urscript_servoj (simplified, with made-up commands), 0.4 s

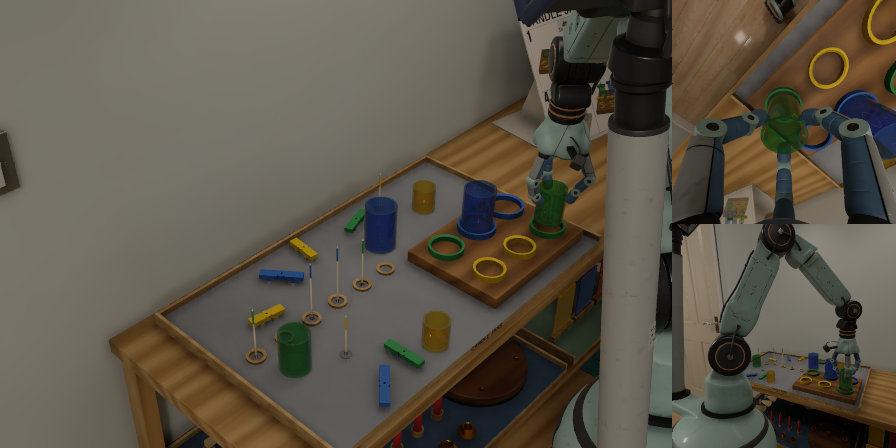R joints 42 15 117 9 41 -67, 296 -280 117, 0 0 -100, 95 31 0, 45, tips 0 -30 146, 27 16 146, -26 15 146. Torso joints 246. Base. Camera -315 882 948, 57 -58 -58, -72 -70 -1
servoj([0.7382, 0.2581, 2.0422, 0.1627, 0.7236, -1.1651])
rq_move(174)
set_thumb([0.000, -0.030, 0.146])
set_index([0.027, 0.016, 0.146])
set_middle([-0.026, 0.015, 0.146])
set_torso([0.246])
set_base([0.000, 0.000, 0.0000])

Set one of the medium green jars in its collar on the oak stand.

servoj([0.7388, 0.2864, 2.0468, 0.1689, 0.6908, -1.1737])
rq_move(201)
set_thumb([0.000, -0.018, 0.143])
set_index([0.014, 0.007, 0.140])
set_middle([-0.012, 0.007, 0.141])
set_base([0.000, 0.000, -0.0001])
